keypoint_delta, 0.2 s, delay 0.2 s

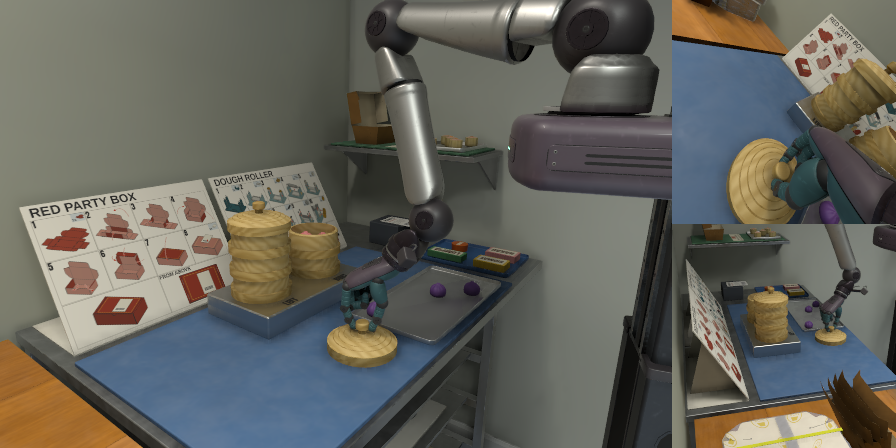R 53 409 802, 0 100 0, -96 0 26, 10, tips 15 29 124, 15 64 125, 7 44 65, -10 41 58, -22 41 53. Base. Camera 471, 0 26 97, 100 -1 0

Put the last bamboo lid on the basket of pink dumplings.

R496435509491501502511501498t501514496i502487496m500501498r500501499l500501499
